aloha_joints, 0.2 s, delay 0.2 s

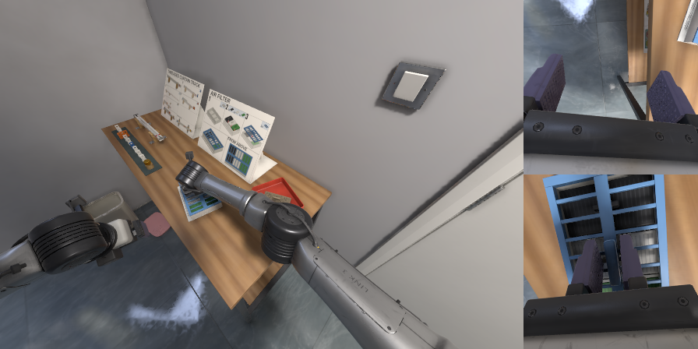R joints 77 -12 -74 31 -130 60 34, 746 89 856, 53 12 -84, 22 -97 0, 23. L joints 95 55 -94 120 65 -84 -98, 525 260 953, 45 12 -89, 25 -97 0, 94. Torso joints 238. Base. Camera 237 -24 1389, 66 -21 -72, -30 -95 0
[1.652, 0.952, -1.640, 2.092, 1.132, -1.466, -1.719, 1.00, 1.340, -0.208, -1.297, 0.548, -2.271, 1.047, 0.594, 0.24, 0.238, 0.000, 0.000, 0.000]

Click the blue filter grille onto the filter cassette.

[1.652, 0.952, -1.640, 2.091, 1.132, -1.466, -1.719, 1.00, 1.351, -0.203, -1.294, 0.560, -2.267, 1.062, 0.595, 0.30, 0.238, 0.000, 0.000, 0.000]
